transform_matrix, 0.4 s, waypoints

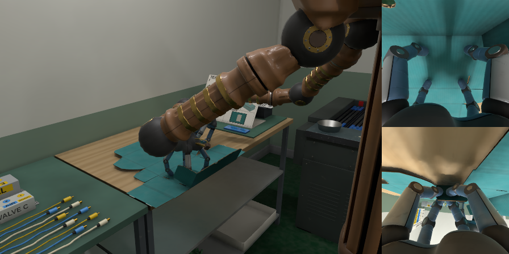R 766 -209 53, 8 68 -73, -75 52 41, 9, tips 0 -22 174, 18 -2 174, 3 6 176, -7 -4 176. L 626 15 21, 0 0 -100, -70 71 -1, 125, tips 0 72 179, 67 0 179, 0 -73 179, -67 0 178. Base. Camera -147 939 642, 59 -73 -33, -78 -62 -1
right matrix: -0.657 -0.750 0.081 0.766 -0.512 0.522 0.682 -0.209 -0.554 0.407 -0.726 0.053; gripper: 0.009; thumb: 0.000 -0.022 0.174; index: 0.018 -0.002 0.174; middle: 0.003 0.006 0.176; ring: -0.007 -0.004 0.176
left matrix: -0.713 -0.701 0.004 0.626 -0.701 0.713 -0.004 0.015 0.000 -0.006 -1.000 0.021; gripper: 0.125; thumb: 0.000 0.072 0.179; index: 0.067 0.000 0.179; middle: 0.000 -0.073 0.179; ring: -0.067 0.000 0.178
base: 0.000 0.000 0.000

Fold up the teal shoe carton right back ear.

right matrix: -0.621 -0.748 0.236 0.755 -0.645 0.658 0.388 -0.187 -0.446 0.088 -0.891 0.071; gripper: 0.000; thumb: 0.000 -0.014 0.169; index: 0.006 0.002 0.167; middle: 0.000 -0.016 0.160; ring: 0.015 0.000 0.160
left matrix: -0.709 -0.705 -0.001 0.623 -0.705 0.709 0.003 0.016 -0.001 0.003 -1.000 0.005; gripper: 0.124; index: 0.082 -0.002 0.180; middle: 0.001 -0.071 0.179; ring: -0.087 0.002 0.179
